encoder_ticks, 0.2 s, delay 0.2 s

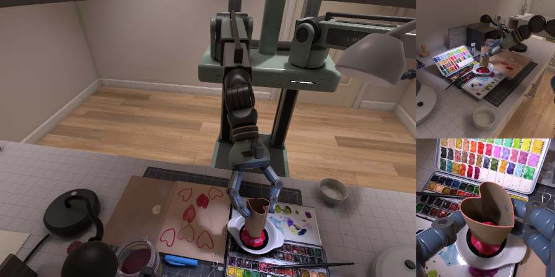R joints -7 89 165 15 -42 69, 803 -28 127, 71 27 -65, 36 -93 0, 38, tips 0 -27 145, 12 27 147, -12 28 147. L joints 46 96 97 82 -101 7, 549 346 312, 58 -80 -15, -80 -59 4, 126, tips 0 75 145, 12 -74 147, -12 -74 147. Torso joints 536. Camera 1103 -85 561, -76 -13 -64, -17 99 0
1963,3062,165,2221,1574,2838,38,0,-27,145,12,27,147,-12,28,147,2572,3139,97,2985,903,2125,126,0,75,145,12,-74,147,-12,-74,147,536

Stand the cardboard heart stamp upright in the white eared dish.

1956,3061,165,2208,1578,2854,23,0,-18,143,12,20,145,-12,22,145,2572,3139,97,2985,903,2125,126,0,75,145,12,-74,147,-12,-74,147,536
